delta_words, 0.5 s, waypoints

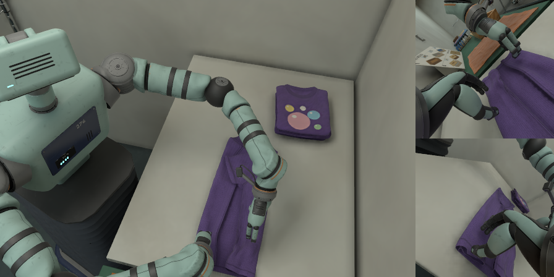R -15 977 364, 0 100 0, 28 0 96, 36, tips 13 15 104, 17 64 105, 4 64 106. L 128 947 422, -1 100 0, 22 0 97, 40, tips 13 -14 104, 17 -66 105, 4 -67 105. Base. Camera 1018, 0 79 62, 100 0 0

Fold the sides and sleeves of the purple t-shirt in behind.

R down 5 away 1 open 1t500500500i500500500m500501500 L left 21 down 22 near 72 tipaway 0 close 4t500500500i500502500m500504500 B500500500
